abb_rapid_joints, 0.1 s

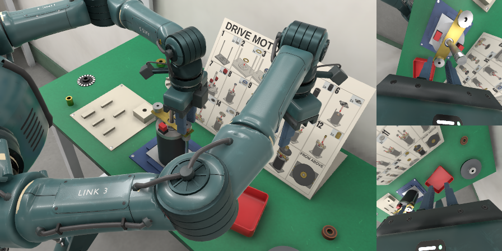R joints 109 34 -98 68 -76 99 -147, 559 -240 1046, -1 0 -100, 2 -100 0, 26. L joints 94 1 -83 80 -88 97 -156, 438 -71 975, 0 0 -100, 82 58 1, 32. Torso joints 347. Base. Camera 186 -603 1587, 30 62 -73, 90 -43 0
T_ROB_R: MoveAbsJ [109.0,34.4,-98.3,68.2,-76.2,98.7,-147.3], vmax, fine, tool0;
T_ROB_R: g_MoveTo 25.8;
T_ROB_L: MoveAbsJ [93.7,1.3,-83.4,79.7,-87.8,97.4,-156.0], vmax, fine, tool0;
T_ROB_L: g_MoveTo 31.8;
Set_torso [346.6];
Set_base [0.0,0.0,0.0];

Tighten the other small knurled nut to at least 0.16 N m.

T_ROB_L: MoveAbsJ [93.8,1.2,-83.5,79.6,-87.6,97.4,-146.5], vmax, fine, tool0;
T_ROB_L: g_MoveTo 37.8;
Set_base [-0.1,0.0,0.0];
